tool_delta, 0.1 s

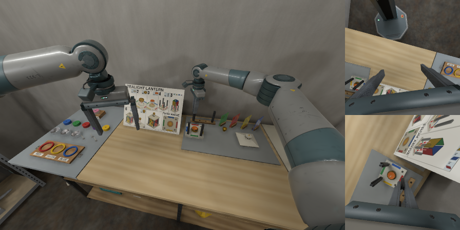R 148 468 637, 0 100 0, -15 1 99, 13. L -208 331 333, 0 100 0, -98 0 -21, 128. Base. Camera 612, 0 62 78, 100 0 0

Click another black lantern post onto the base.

R518497500500500525487 L500500500500500500500 B500500500
